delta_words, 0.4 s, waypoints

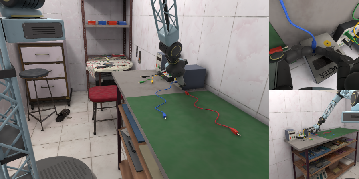R 265 346 1017, 35 78 52, -24 -47 85, 5, tips 0 -17 156, 30 126 155, 0 12 159, -30 127 155. Camera 1242, 1 37 93, 100 -2 0

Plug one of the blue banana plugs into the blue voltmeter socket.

R right 10 up 3 away 2 tipaway 0 close 5t500506497i500500499m500491497r500500500
